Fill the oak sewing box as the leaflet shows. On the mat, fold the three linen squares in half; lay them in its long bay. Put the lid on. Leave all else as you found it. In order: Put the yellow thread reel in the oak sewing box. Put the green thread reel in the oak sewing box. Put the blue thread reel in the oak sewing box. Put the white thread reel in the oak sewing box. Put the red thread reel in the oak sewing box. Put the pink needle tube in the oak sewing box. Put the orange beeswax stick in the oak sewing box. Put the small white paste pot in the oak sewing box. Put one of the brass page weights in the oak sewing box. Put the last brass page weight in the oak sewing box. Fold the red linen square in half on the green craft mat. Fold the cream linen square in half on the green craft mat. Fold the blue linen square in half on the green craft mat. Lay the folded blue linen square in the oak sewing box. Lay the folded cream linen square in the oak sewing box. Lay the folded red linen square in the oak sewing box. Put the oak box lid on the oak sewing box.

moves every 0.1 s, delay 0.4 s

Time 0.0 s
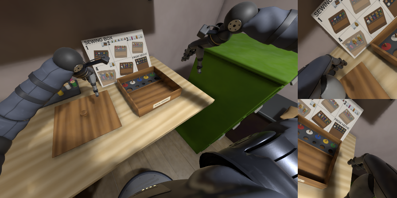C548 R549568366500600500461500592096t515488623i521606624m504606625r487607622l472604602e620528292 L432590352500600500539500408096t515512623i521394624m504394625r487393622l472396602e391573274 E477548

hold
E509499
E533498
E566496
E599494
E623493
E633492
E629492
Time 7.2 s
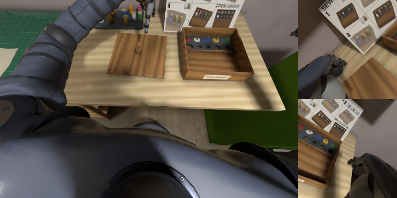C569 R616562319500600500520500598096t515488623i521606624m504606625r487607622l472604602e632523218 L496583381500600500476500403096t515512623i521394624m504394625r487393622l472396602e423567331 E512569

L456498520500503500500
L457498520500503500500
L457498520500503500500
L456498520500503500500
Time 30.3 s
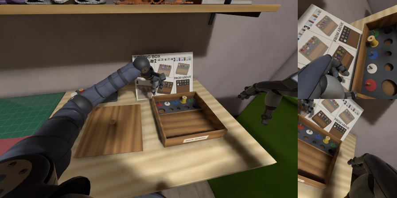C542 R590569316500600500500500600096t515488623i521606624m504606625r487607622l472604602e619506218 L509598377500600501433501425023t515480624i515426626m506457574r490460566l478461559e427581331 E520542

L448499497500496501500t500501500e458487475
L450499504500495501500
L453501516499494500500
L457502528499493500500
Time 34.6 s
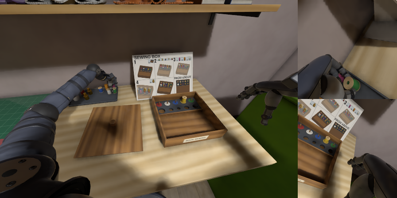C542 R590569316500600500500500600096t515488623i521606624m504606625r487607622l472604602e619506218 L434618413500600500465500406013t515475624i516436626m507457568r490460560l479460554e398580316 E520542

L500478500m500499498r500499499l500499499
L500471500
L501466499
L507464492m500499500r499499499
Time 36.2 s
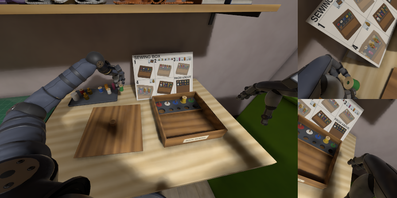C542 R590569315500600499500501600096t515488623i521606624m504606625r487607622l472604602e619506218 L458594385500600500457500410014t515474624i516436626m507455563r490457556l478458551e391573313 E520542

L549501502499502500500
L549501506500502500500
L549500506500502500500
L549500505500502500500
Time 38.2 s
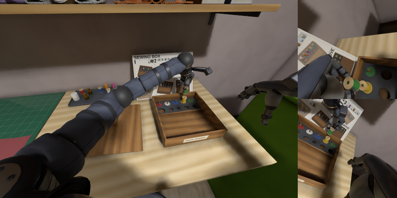C542 R590569316500600500500500600096t515488623i521606624m504606625r487607622l472604602e619506218 L558595382500600499441499419014t515474624i516436626m507455563r490457556l478458551e473570332 E520542

L501517501e498502501
L499513501e496501502
L500509500e497500501
L500504500
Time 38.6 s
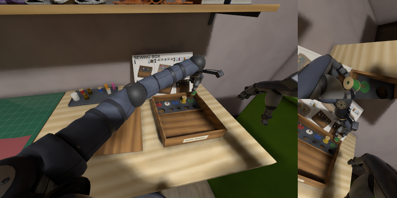C542 R590569316500600500500500600096t515488623i521606624m504606625r487607622l472604602e619506218 L571599383499600499440499420014t515474624i515436626m507455563r490457556l478458551e485564328 E520542

hold
hold
hold
L500501500
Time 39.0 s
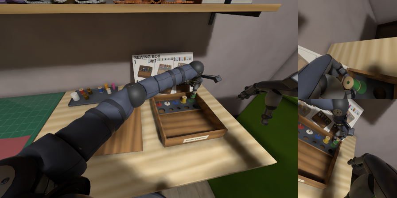C542 R590569316500600500500500600096t515488623i521606624m504606625r487607622l472604602e619506218 L571605383500600500440500420014t516474624i515436626m507455563r490457556l478458551e485564328 E520542

L499503500t501488497
L499505500e497498501
L499505501e498497501
L500505500e499496501
L500506500e498498500
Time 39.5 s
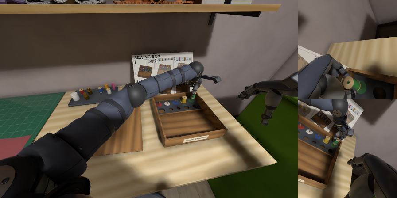C542 R590569316500600500500500600096t515488623i521606624m504606625r487607622l472604602e619506218 L571606383500600500440500420014t516474624i515436626m507455563r490457556l478458551e485565328 E520542

L500506500e499500500
L500506500t500488497e499498500
L500505500e499498500
L499503500e499498501
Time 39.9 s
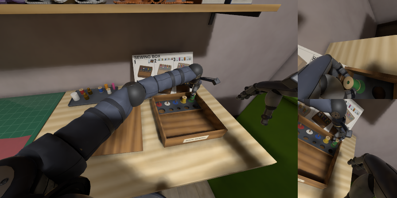C542 R590569315500600499500501600096t515488623i521606624m504606625r487607622l472604602e619506218 L571608383500600500440500420014t516474624i515436626m507455563r490457556l478458551e484564328 E520542

hold
L500500500
hold
hold
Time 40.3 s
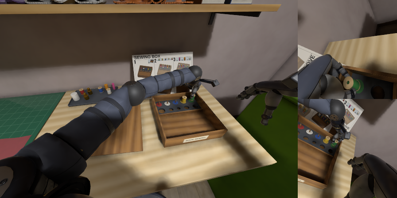C542 R590569316500600500500500600096t515488623i521606624m504606625r487607622l472604602e619506218 L571611383500600500440500420014t515474624i515436626m507455563r490457556l478458551e484563329 E520542

Lt500491498i501509497
Lt500497499i500503499
Lt500501500i500499500
Lt501502500i500498500
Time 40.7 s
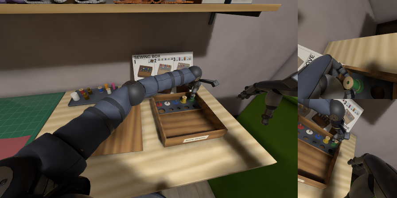C542 R590569316500600500500500600096t515488623i521606624m504606625r487607622l472604602e619506218 L571611383500600500440500420014t515474624i515436626m507455563r490457556l478458551e484563329 E520542

Lt501503500i500497500
Lt500504500i500497500
Lt500502500i500495500m500501502r500501501l500501501
Lt500499500i500497500m500501505r501503503l500500503
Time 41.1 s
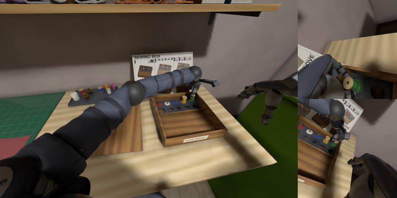C542 R590569316500600500500500600096t515488623i521606624m504606625r487607622l472604602e619506218 L571611383500600500440500420016t515476624i515434626m507455563r490457556l478458551e484563329 E520542

Lm500502507r500502506l500501504
Lm500501507
Lm500500506r500500503l501503504
Lm500500502r500500502l501502503
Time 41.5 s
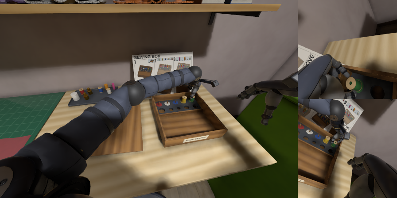C542 R590569316500600500500500600096t515488623i521606624m504606625r487607622l472604602e619506218 L571611383500600500440500420021t515479624i515430626m507455564r490458557l478459552e484563329 E520542

Lm499500502r500500502l501501503
L500499500r500500502
L500494500r500500502l500500502
L500488500r500500502
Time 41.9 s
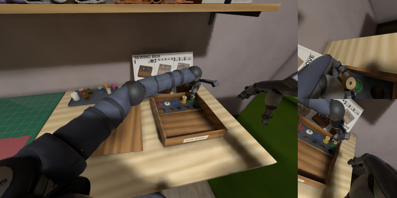C542 R590569316500600500500500600096t515488623i521606624m504606625r487607622l472604602e619506218 L571611383500600500440500420019t515477624i515429626m507457573r490460563l479461558e484563329 E520542

L499481500
L496478500t500501500
L486477499500499500500
L473480497500498500500
L460488497500496500500e454494516
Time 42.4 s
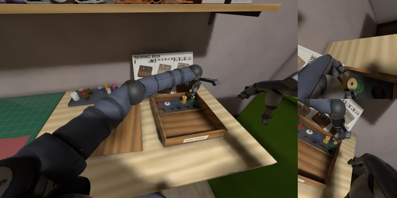C542 R590569316500600500500500600096t515488623i521606624m504606625r487607622l472604602e619506218 L571608383500600500440500420019t515477624i515429626m506457573r490460565l478461560e484562329 E520542

L451495496500495500500i500499500
L447499495500495500500
L447500494499496500500t500501500
L447499495499496500500
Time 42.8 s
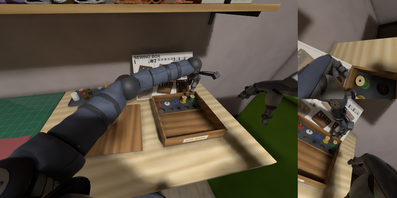C542 R590569316500600500500500600096t515488623i521606624m504606625r487607622l472604602e619506218 L565599383500600500441500419020t515478624i515429626m506457574r490460566l478461560e476558332 E520542

L447499495499495501500t500502500i500499499e449500499
L446500495499495501500t500501500e450497496
L447499495499495500500t500501500i500499500
L447499495500495500500
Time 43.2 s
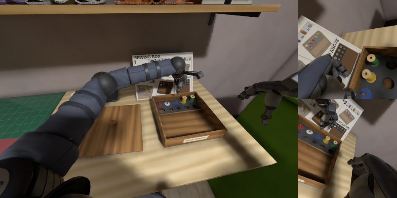C542 R590570315500600500500500600096t515488623i521606624m504606625r487607622l472604602e619506218 L544598381501600501447501415021t515478624i515428626m506457574r490460566l478461560e453559337 E520542

L447499495500495501500t500501500i500499500
L446500495499496501500
L447499495499496500500t500501500
L447499495499495500500t500501500e456497478
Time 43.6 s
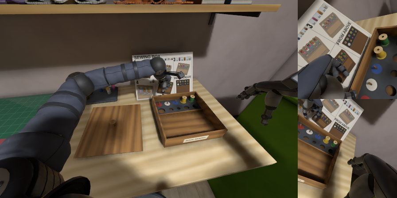C542 R590569315500600499500501600096t515488623i521606624m504606625r487607622l472604602e619506218 L521598379501600501453501412023t515479624i515427625m506457574r490460566l478461560e431558336 E520542

L448499495499495500500t500502500i500499500e459496476
L448498495500495500500t500501500e460497473
L448499497500495501500e463496472
L448500504499495501500
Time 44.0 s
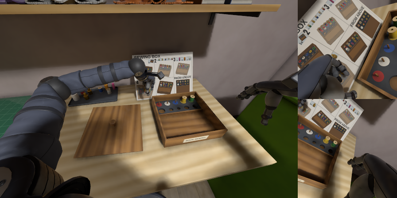C542 R590569316500600500500500600096t515488623i521606624m504606625r487607622l472604602e619506218 L498597377500600501459501409024t515480624i515426625m506457574r490460566l478461560e411559329 E520542

L450500513500494500500
L453502521500494500500
L455503527500494500500
L455503529500493500500
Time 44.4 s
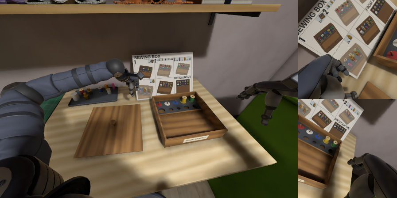C542 R590569315500600499500501600096t515488623i521606624m504606625r487607622l472604602e619506218 L476597375500600501466501406025t515481624i515425625m506457574r490460566l478461560e394557318 E520542

L455502529500493500500
L456502528500493500500
L456503528500493501500
L456503529500493501500
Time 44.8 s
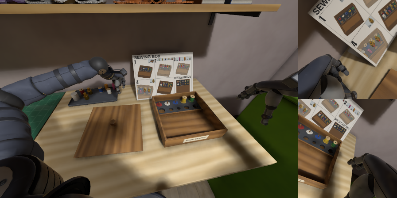C542 R590569316500600500500500600096t515488623i521606624m504606625r487607622l472604602e619506218 L455597384500600501475501403025t515481624i515425625m506457574r490460566l478461560e385557309 E520542

L456502529500493500500e502498503
L456502528501494500500e503497504
L457502527501494500500
L462507525501494500500
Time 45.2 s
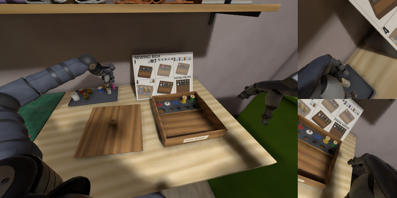C542 R590569316500600500500500600096t515488623i521606624m504606625r487607622l472604602e619506218 L436598396500600500485500401025t515481624i515425625m506457574r490460566l478461560e384558307 E520542

L468513521501494501500
L480521513
L491527506
L498526502
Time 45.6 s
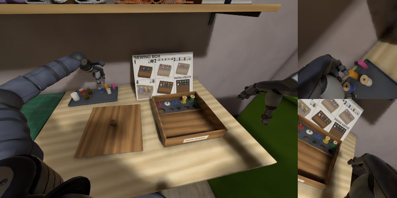C542 R590569316500600500500500600096t515488623i521606624m504606625r487607622l472604602e619506218 L417599408501600500494500400025t515481624i515425625m506457574r490460566l478461560e386557309 E520542

L500521500500500500500
L500516499
L500512499
L500510500
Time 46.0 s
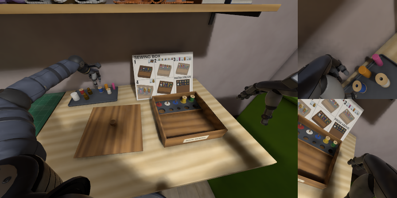C542 R590569315500600500500500600096t515488623i521606624m504606625r487607622l472604602e619506218 L407608414500600500499500400025t515481624i515425625m506457574r490460566l478461560e388560312 E520542

L501509500
L501506500
hold
L500500500
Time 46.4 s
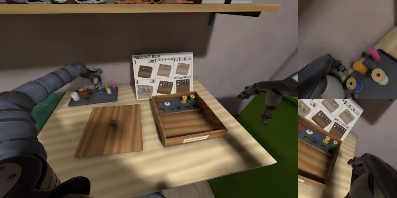C542 R590569316500600500500500600096t515488623i521606624m504606625r487607622l472604602e619506218 L407615414500600500499500400025t515481624i515425625m506457574r490460566l478461560e388562312 E520542

hold
Lt500496500i500503500
Lt500495500i500504500
hold
Lt500496500i500504500
Lt500497500
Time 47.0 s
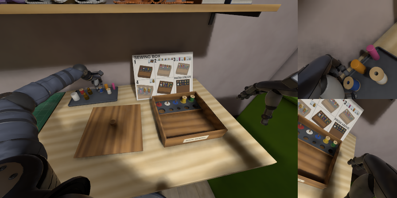C542 R590569316500600500500500600096t515488623i521606624m504606625r487607622l472604602e619506218 L407618415500600500499500400025t515481624i515425625m506457574r490460566l478461560e389563312 E520542

Lt500497500i500504500
Lt500497500i499503500
Lt500497500i499504500
Lt500501500i500499500
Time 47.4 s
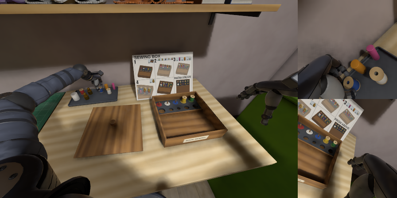C542 R590569316500600500500500600096t515488623i521606624m504606625r487607622l472604602e619506218 L407618415500600500499500400018t515476624i516429625m506457574r490460566l478461560e389563312 E520542

Lt500497499i501504499l501500499
Lt500492498i501508498m500500498r500500497l501500497
Lt501489497i501511497m501500497
Lr500500497l501500497
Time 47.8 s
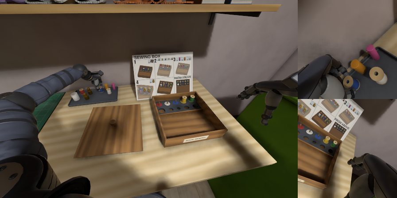C542 R590569316500600500500500600096t515488623i521606624m504606625r487607622l472604602e619506218 L407618415500600500499500400014t515474624i515431625m506457573r490460566l478461560e389563312 E520542

Lt501490498i501510498m500500497r500500497l501499497
Lm500500497
Lm500500497r500500497l500500498
Lm500500497r500499497l500500498
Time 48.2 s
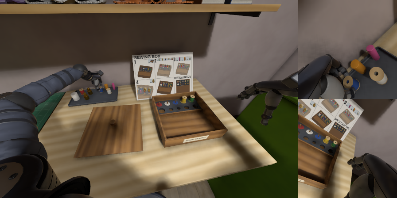C542 R590569316500600500500500600096t515488623i521606624m504606625r487607622l472604602e619506218 L407618415500600500499500400012t515472624i515433625m506457571r490460563l479461557e389563312 E520542

L500499500
L500495500m500500497r500499498l500499498
L500489500
L500483500m500499498r500499498
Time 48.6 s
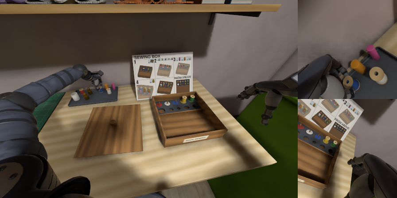C542 R590569316500600500500500600096t515488623i521606624m504606625r487607622l472604602e619506218 L407618415500600500499500400012t515472624i515433625m507457568r490460560l479460554e389563312 E520542

L500478499
L500470500m500499499l500499499
L501465499m500499499r499499499
L511464493500502500500e496486497
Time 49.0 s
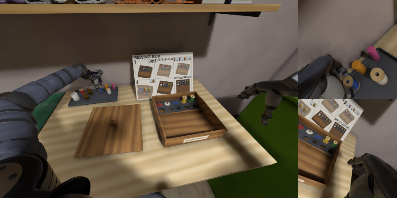C542 R590569315500600500500500600096t515488623i521606624m504606625r487607622l472604602e619506218 L407616415500600500499500400012t515472624i515433625m507457565r490459558l479460552e389563312 E520542

L522469485500504500500e493487493
L532481477500507500500e492495491
L539493473499508500500e492500491
L541499472499509500500e493500492
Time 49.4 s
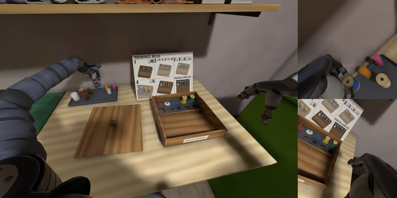C542 R590569316500600500500500600096t515488623i521606624m504606625r487607622l472604602e619506218 L408604415500600501499501400013t515472624i515433625m507456563r490458556l478459551e388560312 E520542

L542499472499509500500e495499494
L542498472500509499500
L543498471500509499500
L542499471499509500500
